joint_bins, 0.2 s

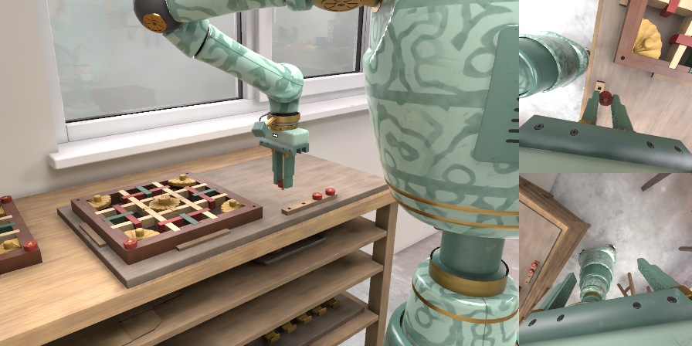R joints 98 47 -93 130 -122 108 -131, 346 -167 304, 0 0 -100, 0 -100 0, 110. L joints 73 77 -118 134 69 -72 40, 235 320 95, 0 0 -100, 76 65 0, 22. Torso joints 405. Base. Camera -698 349 438, 94 2 -33, 2 -100 -1

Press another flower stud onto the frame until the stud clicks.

128 128 128 127 128 128 127 255 122 156 126 124 121 147 93 0 128 128 128 128
